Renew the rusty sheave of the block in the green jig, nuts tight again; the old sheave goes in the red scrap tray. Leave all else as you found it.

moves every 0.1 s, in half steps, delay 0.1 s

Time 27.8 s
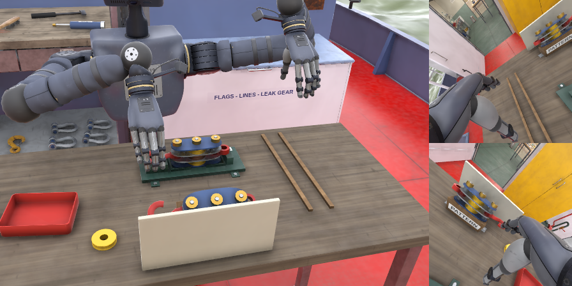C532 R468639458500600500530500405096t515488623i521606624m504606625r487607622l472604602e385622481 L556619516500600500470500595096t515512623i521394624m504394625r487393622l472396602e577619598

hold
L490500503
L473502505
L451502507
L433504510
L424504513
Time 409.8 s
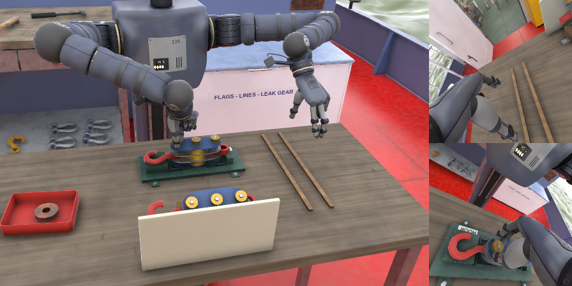C532 R478659501499600500505500600017t513530624i524563626m506562625r490543555l478542550e408586488 L568646509500600498453502588096t516512623i524394624m507394626r490460566l479461560e596603602

R496498500500550498500
R496498500500546498500
R496498500500522498500t511527490
R498498500
R498498500500502498500
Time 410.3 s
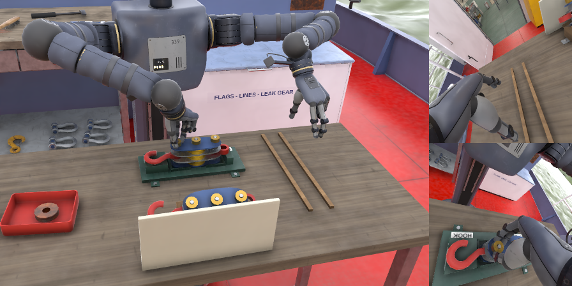C532 R478659501499600500530500595017t512530624i524562626m506562625r490543555l478542550e402585489 L568646509500600498453502588096t516512623i524394624m507394626r490460566l479461560e596603602

Rt510525491i498486495m500490496
R498498500500486498500t505511497i499494498m500495498
R498498500500464498500t500499500i499500500m500501500
R498498500500466500500t499498500i499502500m500502500
R498498498500484500500t499498500i500502500m500503500
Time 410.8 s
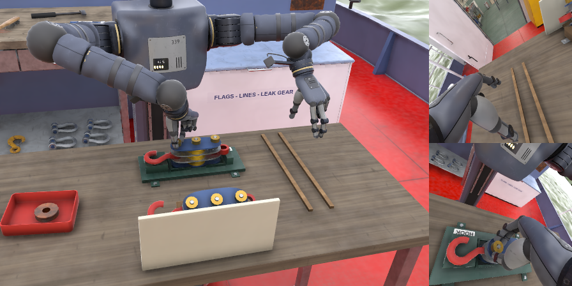C532 R478659501499600501515500599020t514528625i524564626m506562625r490543555l478542550e404586489 L568646509500600498453502588096t516512623i524394624m507394626r490460566l479461560e596603602

R498498498t499497500i500503500m500504500
Rt501494500i500508499m500507500r500499502l500499501
Rt501496500i500506499m500508500r500498506l501497503
Rt502498500i500503499m500504500r500499505l501497505
Rm500501500r500499507l501498506
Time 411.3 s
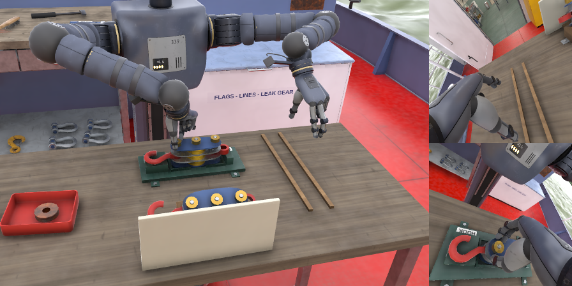C532 R477659501499600501512500599034t514523625i524571625m506572625r490541559l478540553e406586488 L568646509501600498453502588096t516512623i524394624m507394626r490460566l479461560e596603602

R502500500i500499500m500498500
Rr500499504
Rm500499500l500500502
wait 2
R500498500t500495500i500506500m500506500
Rt500486500i500514500m500514500
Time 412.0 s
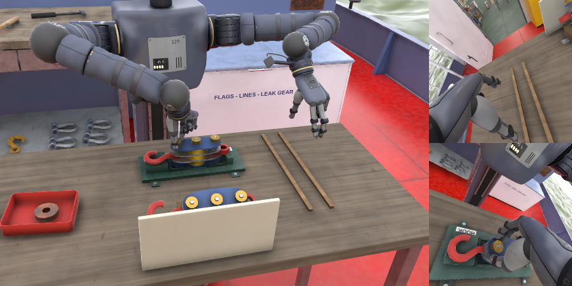C532 R478659501500600500512500599033t515523625i524570625m506570625r490540566l478539559e406586488 L568646509501600498453502588096t516512623i524394624m507394626r490460566l479461560e596603602

Rt500479500i500521500m500522500
R500500500t500474500i500525500m500525500
Rt501477498i500518500m500523500
Ri500510499
Ri500505498
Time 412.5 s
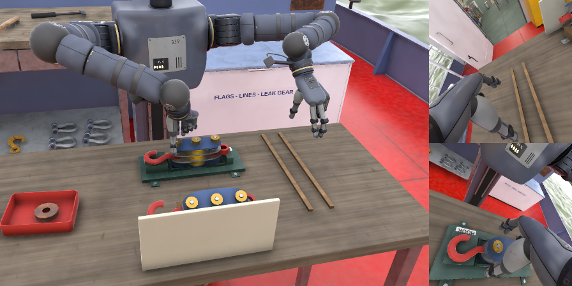C532 R478659501500600500512500599092t515494625i524600626m506600626r490540566l478539559e406586488 L568646509501600498453502588096t516512623i524394624m507394626r490460566l479461560e596603602

hold
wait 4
R500498500
R500490500
R498480498500494500500
R491466489500478500500
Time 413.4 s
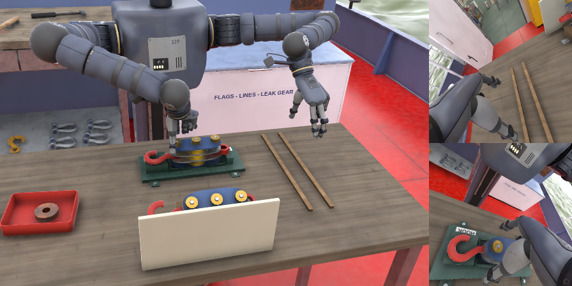C532 R478658501500600501512500599096t516488623i524601626m506607626r490540566l478539559e406585489 L568646509501600498453502588096t516512623i524394624m507394626r490460566l479461560e596603602

R479462479498458500500
R466474466498432500500
R458488458500412500500e532502500
R453494453502402500500e530498502
R451494455500400502500
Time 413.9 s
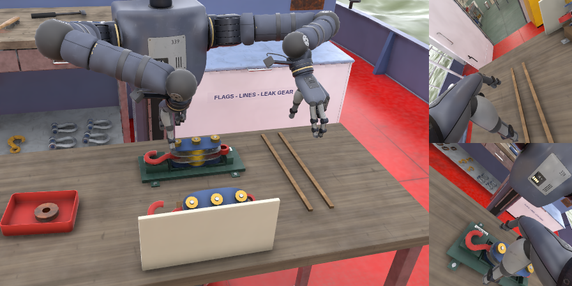C532 R471651494500600500465500594096t516488623i524601626m506607626r490540566l478539559e410584489 L568646509501600498453502588096t516512623i524394624m507394626r490460566l479461560e596603602

R448494459498402502500e507474510
R446494461498402502500e497456518
R442494463500400502500e483450521
R442494467500400502500e459462518
R440494468500400500500e437476514
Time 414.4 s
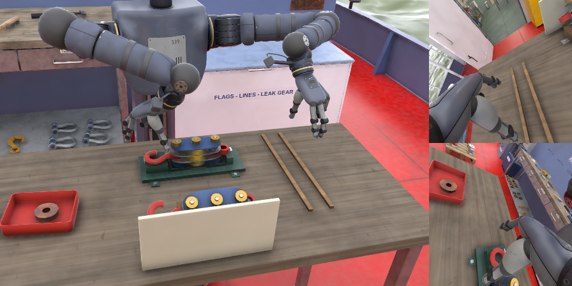C532 R457649483500600500405500530096t516488623i524601626m506607626r490540566l478539559e410577492 L568646509500600498453502588096t516512623i524394624m507394626r490460566l479461560e596603602

R438496470500400500500e417484515
R435494474498402500500e401490520
R435494478498402500500e384500527
R435494482500402500500e366520534
R435494486500402502500e351540547
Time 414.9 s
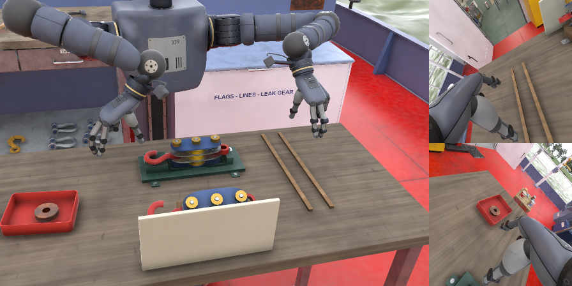C532 R441648475501600500418501443096t516488623i524601626m506607626r490540566l478539559e386573497 L568646509500600498453502588096t516512623i524394624m507394626r490460566l479461560e596603602

R433494486500402502500e340558567
R438496490498408500500e349580579
R450496493498424500500e380590573
R464498496498446502500e419576557
R482498495500472502500
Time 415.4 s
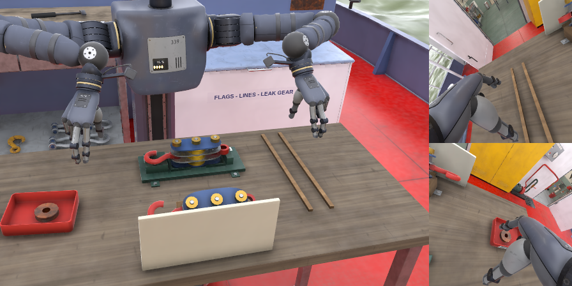C532 R425646472501600500488500401096t516488623i524601626m506607626r490540566l478539559e348590514 L567646509501600498453502588096t516512623i524394624m507394626r490460566l479461560e596603602

R496500498
R502498500500500500500
hold
R498500500
hold
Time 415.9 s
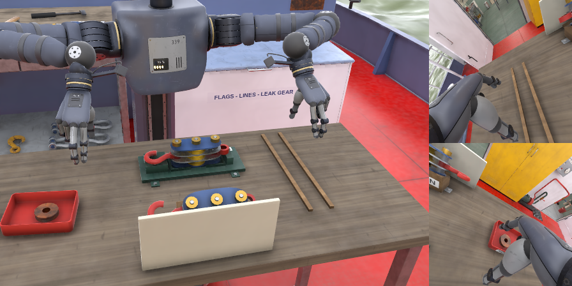C532 R423646472500600500500500400096t516488623i524601626m506607626r490540566l478539559e344595518 L568646509500600498453502588096t516512623i524394624m507394626r490460566l479461560e596603602

hold
hold
hold
hold
hold
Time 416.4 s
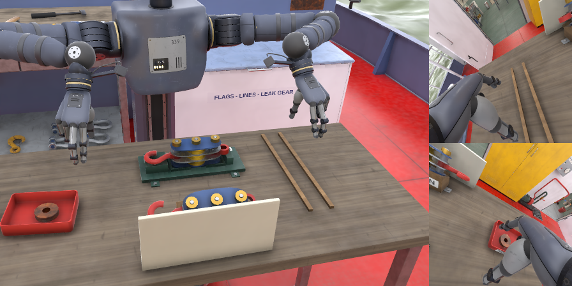C532 R422646472500600500500500400096t516488623i524601626m506607626r490540566l478539559e344595518 L568646509501600498453502588096t516512623i524394624m507394626r490460566l479461560e596603602

hold
hold
hold
hold
hold
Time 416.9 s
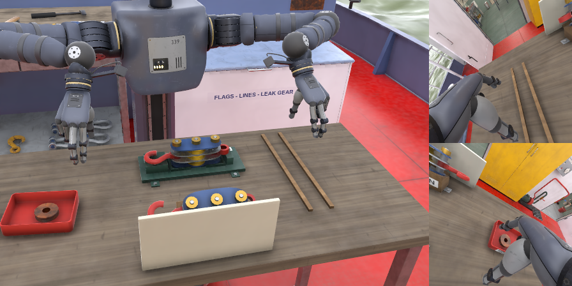C532 R422646472500600500500500400096t516488623i524601626m506607626r490540566l478539559e344595518 L568646509501600498453502588096t516512623i524394624m507394626r490460566l479461560e596603602

done
